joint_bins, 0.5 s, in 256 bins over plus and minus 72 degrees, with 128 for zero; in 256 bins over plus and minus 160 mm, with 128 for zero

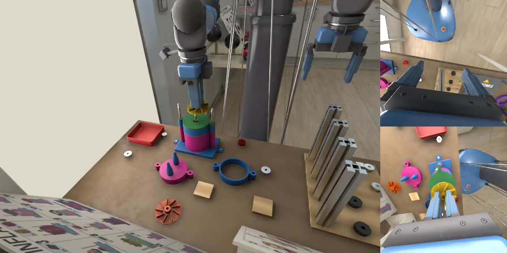R joints -10 -10 113 1 -103 -79, 365 -160 175, 0 2 -100, -100 1 0, 15. L joints -19 -35 137 0 -102 19, 213 171 213, 0 0 -100, 0 100 0, 94. Torso joints 822. Base. Camera 830 22 462, -73 -33 -60, -36 93 -8

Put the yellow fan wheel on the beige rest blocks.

95 137 119 128 129 161 33 128 128 128 128 128 128 255 128 128 128 128
